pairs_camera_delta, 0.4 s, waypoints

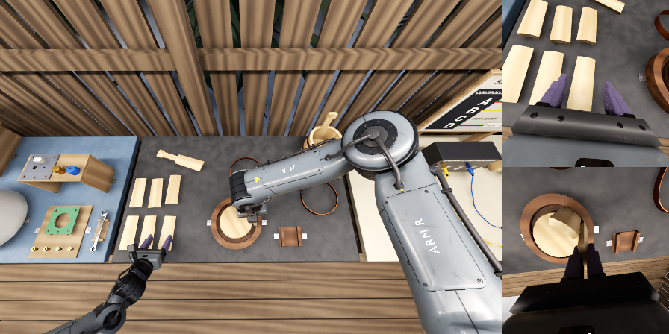R 9 174 738, 8 40 91, 99 -13 -3, 12. L -363 288 790, 2 -39 92, 100 2 -1, 66. Base. Head 0 66. Camera 1714, 0 -41 -91

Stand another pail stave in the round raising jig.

R: position x=-2 y=+0 z=+4 rotation rx=+0.5 ry=-0.8 rz=-1.6 grip=-12 | L: position x=+0 y=+1 z=+19 rotation rx=-0.1 ry=+0.3 rz=+0.4 | base forward=+0 left=+0 turn_left=+0.0
